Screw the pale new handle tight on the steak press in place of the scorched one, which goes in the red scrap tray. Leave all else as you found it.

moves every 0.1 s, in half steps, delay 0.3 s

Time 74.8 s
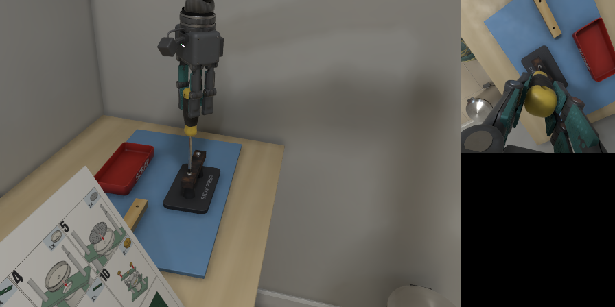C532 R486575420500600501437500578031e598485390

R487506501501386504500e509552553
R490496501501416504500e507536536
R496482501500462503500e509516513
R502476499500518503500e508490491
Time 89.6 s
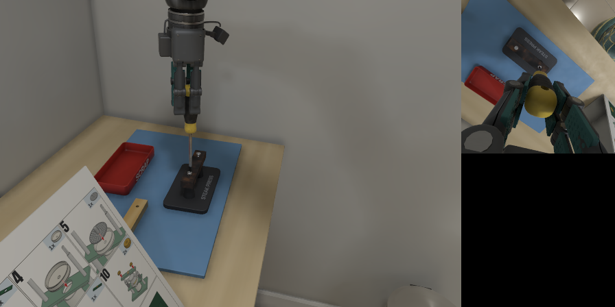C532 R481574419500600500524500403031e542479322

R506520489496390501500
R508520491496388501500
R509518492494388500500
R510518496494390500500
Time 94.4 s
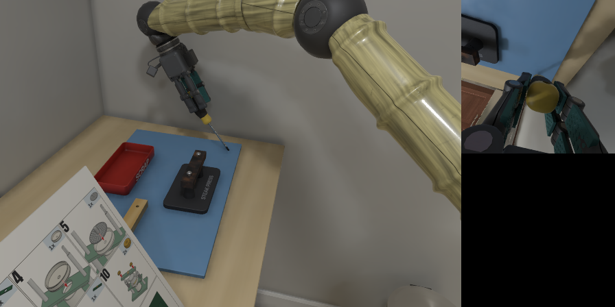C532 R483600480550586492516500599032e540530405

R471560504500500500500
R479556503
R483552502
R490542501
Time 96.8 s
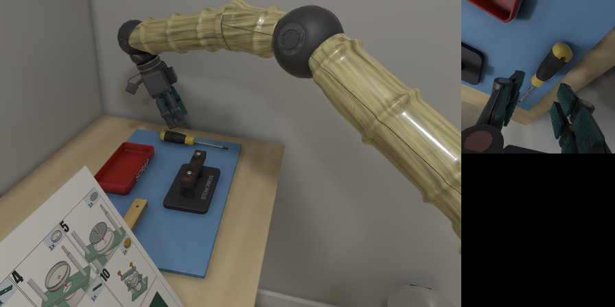C532 R468612480541591504487501599050e536534403

R529492406487438519500e622432513
R531492401486436517500e621452517
R532492403483436514500
R533494407481436514500
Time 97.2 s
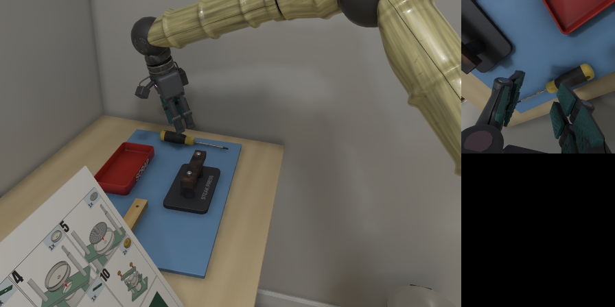C532 R472609468527595514454500589050e560513405

R531496414479440510500e602516541
R528496423481446506500e585532545
R522498441484456503500
R516500457489470502500
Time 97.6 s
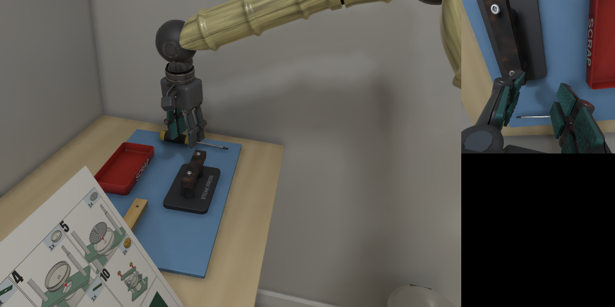C532 R479608447508599513418499557050e585505409

R510500472490482501500
R505500485494490500500
R503502495
hold
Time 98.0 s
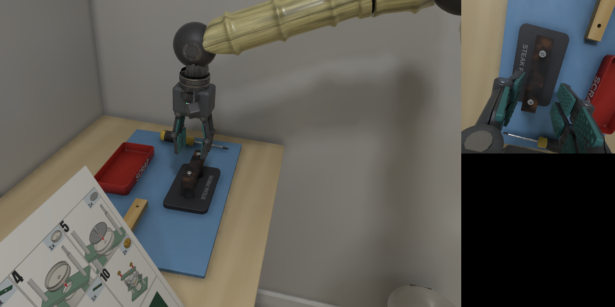C532 R485607431500600503402499520050e598510416

hold
R500518500
R500538500500502500500
R500542500
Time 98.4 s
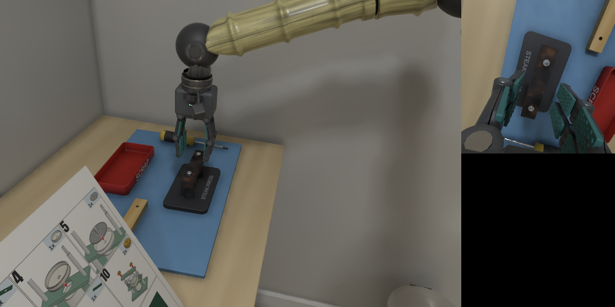C532 R486607429500600500401500516050e600511416

R500534500
R500528500
R499522498
R499512498
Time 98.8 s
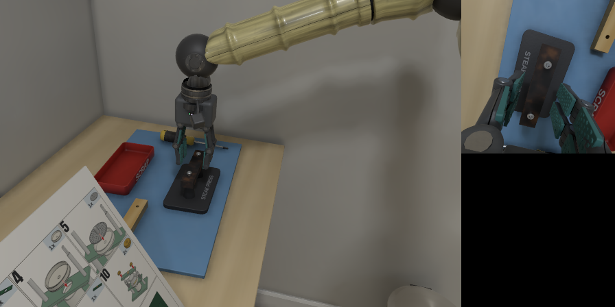C532 R486613429500600500401500517050e598512417

hold
hold
hold
hold
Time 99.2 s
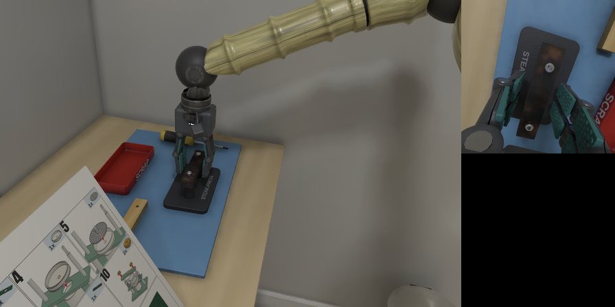C532 R486618430500600500401500517050e597513418

R502500499500500500460
R500498497500500500460
R499498498500500500460
R499498498500500500469
R500500500
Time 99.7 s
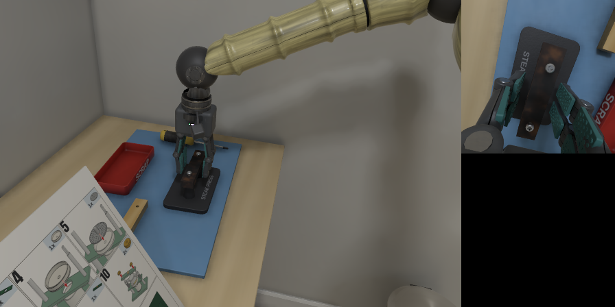C532 R486618429500600500401500517042e597513418

hold
R500496500
R499490498
R500484497e506502500
R500480497
R500484500
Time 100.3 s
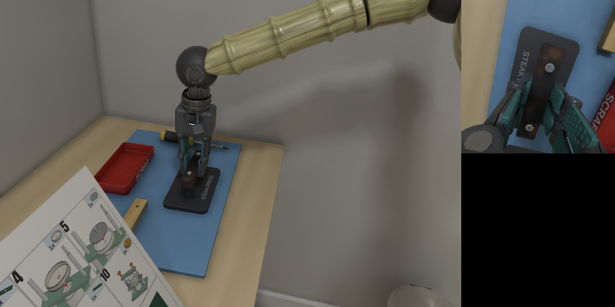C532 R486618430500600500401500517027e597513418

R500490500
hold
hold
hold
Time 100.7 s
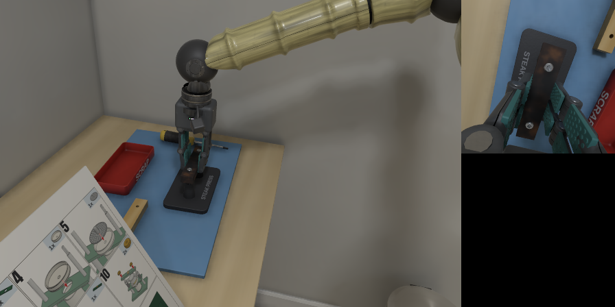C532 R486615429500600500401500517027e598513418

R477486507
R451476517
R426482525
R410496531500500500500
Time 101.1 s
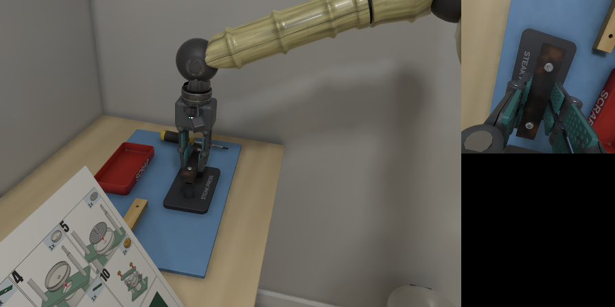C532 R485614430500600500401500517027e598513418

R404502536e407528497
R401502536e408534495
R403502535
R406504535
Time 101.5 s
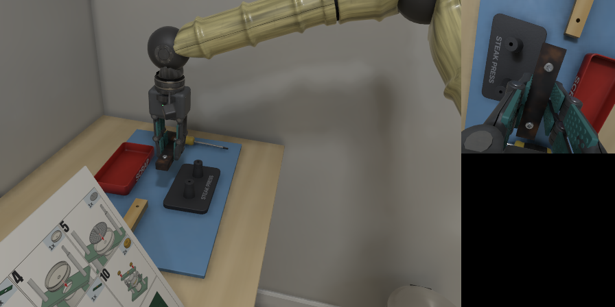C532 R469611436501600499401501517027e584514416

R419510529
R438518523
R466522513
R490522504
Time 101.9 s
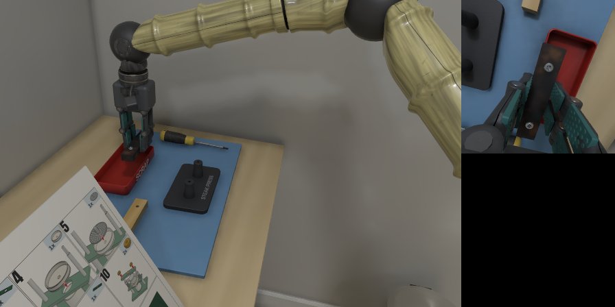C532 R448612443501600499401501517027e563522414

R500514500
R500506500
hold
hold
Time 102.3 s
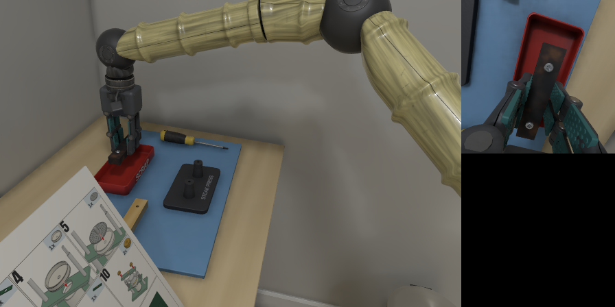C532 R442617445500600500401500516027e554528412

hold
R502498499
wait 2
R500528500
R499554498500498500500e494526511
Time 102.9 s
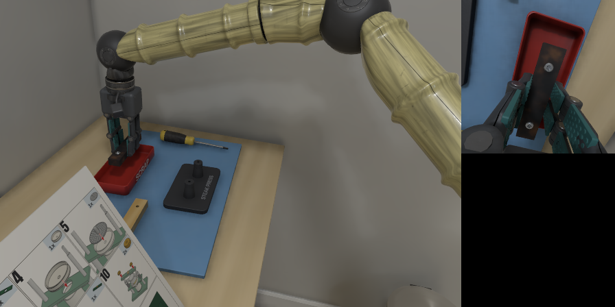C532 R441618445500600500401500516027e553528412

R499554498
R502534499
R502518499
R500516497
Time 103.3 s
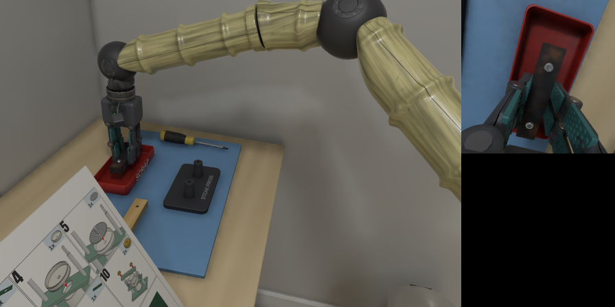C532 R441625445500600499401500516027e553531413

hold
hold
hold
hold
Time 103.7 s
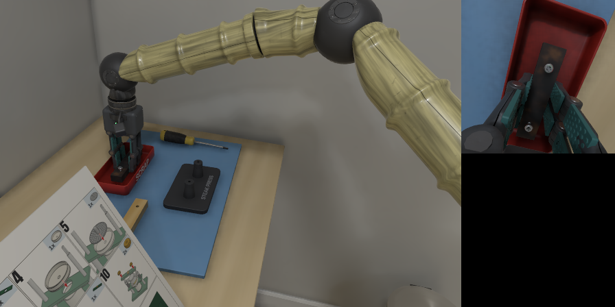C532 R441630445500600499401500516027e552533414

R500502500
R500504500
hold
R500502497
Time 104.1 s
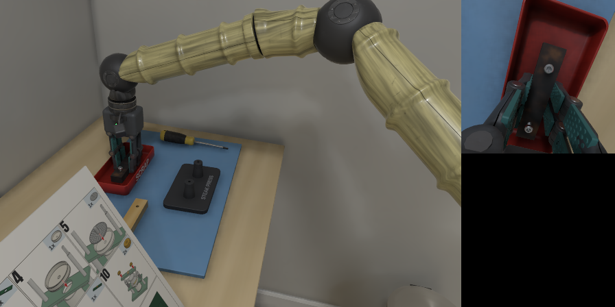C532 R442630445500600500401500516027e552533414

hold
hold
R500502500500500500515
hold
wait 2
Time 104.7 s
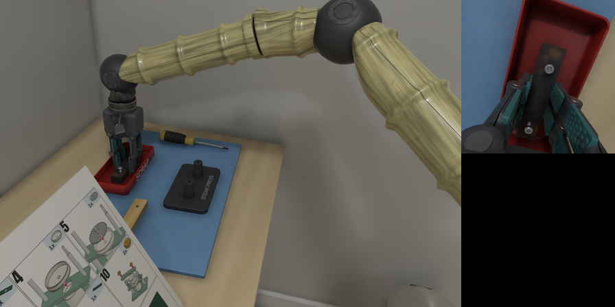C532 R442630445500600500401500516027e552533414

R500494497
R499480498
R500460497
R504444483
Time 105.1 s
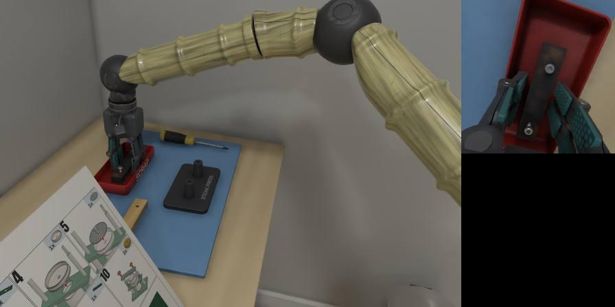C532 R442631445500600500401500516043e552534414

R508440464
R517460432e526458490
R526484405e532454488
R530498394e529454485
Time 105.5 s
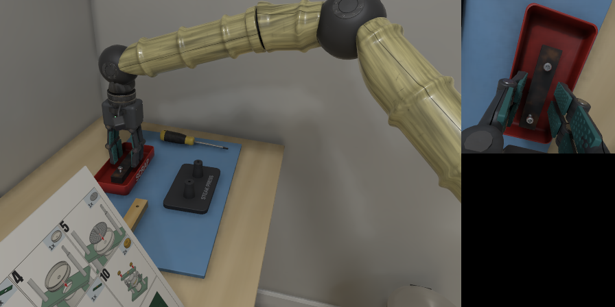C532 R442624444500600500401500516043e553530413

R529498390e524456482
R527498388e517460480
R529498393e514462477
R525500404e511466480
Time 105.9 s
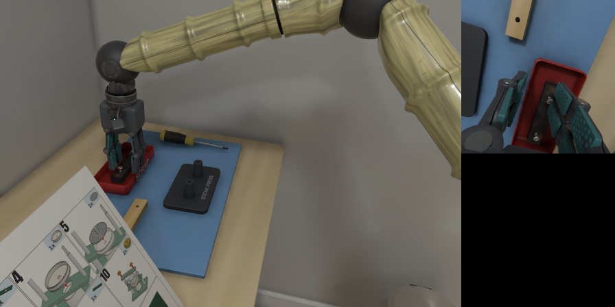C532 R446618429500600500401500516043e560519410

R521500418e505474482
R517504440
R510506462
R504506480
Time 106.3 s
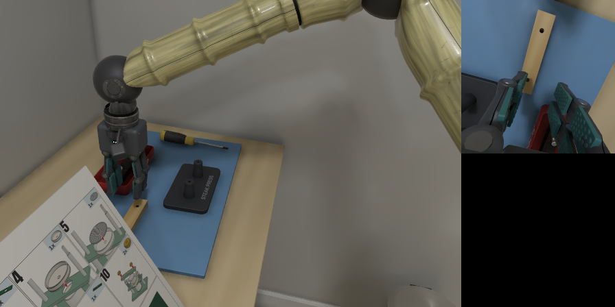C532 R453618404499600501401499516043e564511405

R502506493
hold
hold
hold
